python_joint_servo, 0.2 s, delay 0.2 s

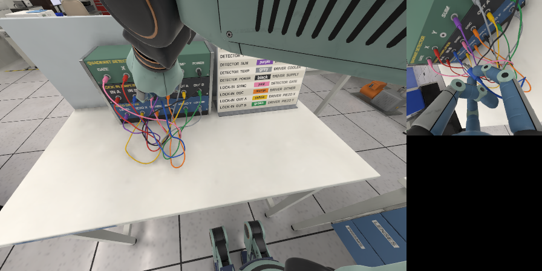R joints -51 -16 97 -36 54 -142, 420 267 1096, 64 22 -74, -69 -26 -67, 18, tips 0 29 102, 11 -1 143, -11 1 143. Torso joints 36. Base. Head -9 49. Camera 96 198 1276, 65 -10 -75, -15 -99 0
arm.servo_j([-0.888, -0.274, 1.694, -0.625, 0.948, -2.474])
arm.gripper.move(0.018)
arm.move_thumb(0.000, 0.029, 0.102)
arm.move_index(0.011, -0.001, 0.143)
arm.move_middle(-0.011, 0.001, 0.143)
torso.move(0.036)
base.move(0.000, 0.000, 0.000)
head.move(-0.150, 0.851)

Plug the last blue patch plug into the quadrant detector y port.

arm.servo_j([-0.899, -0.103, 1.519, -0.550, 0.884, -2.614])
arm.gripper.move(0.003)
arm.move_thumb(0.000, 0.028, 0.102)
arm.move_index(-0.008, -0.003, 0.133)
arm.move_middle(0.006, -0.002, 0.134)
head.move(-0.153, 0.851)
